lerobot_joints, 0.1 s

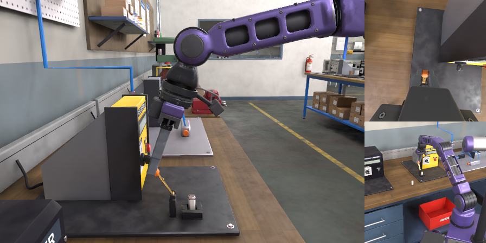R joints 46 45 -6 58 7 58 -7, 490 -531 124, 23 -24 -94, -71 -70 0, 18. Torso joints 66. Camera 819 -130 342, -70 -68 -24, -70 72 -1
{"j1.pos": 45.8, "j2.pos": 44.9, "j3.pos": -6.2, "j4.pos": 58.0, "j5.pos": 6.7, "j6.pos": 58.0, "j7.pos": -6.7, "grip.pos": 22, "t1.pos": 66.3}

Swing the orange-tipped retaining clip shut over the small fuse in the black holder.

{"j1.pos": 45.4, "j2.pos": 38.9, "j3.pos": -6.4, "j4.pos": 67.1, "j5.pos": 6.5, "j6.pos": 56.1, "j7.pos": -7.0, "grip.pos": 0, "t1.pos": 66.1}
